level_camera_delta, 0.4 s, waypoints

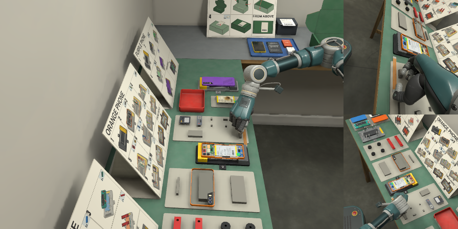R 264 817 1008, 0 100 2, -50 2 -86, 12, tips 17 26 107, 17 64 108, 7 43 74, -10 40 66, -21 39 60. Base. Camera 833, -1 59 81, 100 2 0

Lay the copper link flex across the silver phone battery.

R507500520502563502495t500503499i500497499m500500500r500500500l500500500 B500500500
